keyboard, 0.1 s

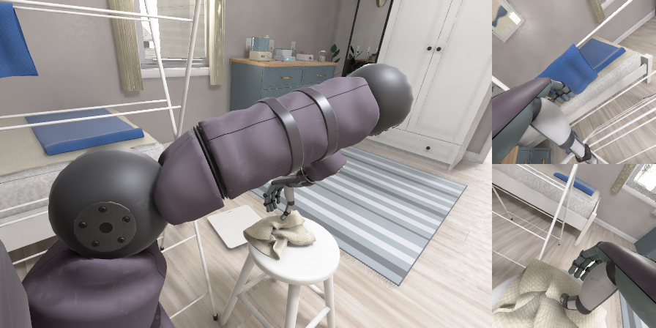R 133 506 684, -16 98 -14, -67 0 74, 41, tips 15 14 140, 21 70 141, 4 70 141, -13 70 136, -27 72 121. L -514 17 517, 0 100 0, 67 0 -75, 114, tips 15 24 137, 21 -109 141, 4 -109 140, -13 -110 136, -28 -111 118. Camera 1024, 3 44 90, 100 -6 0

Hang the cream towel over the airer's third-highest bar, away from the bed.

R> r9 s7
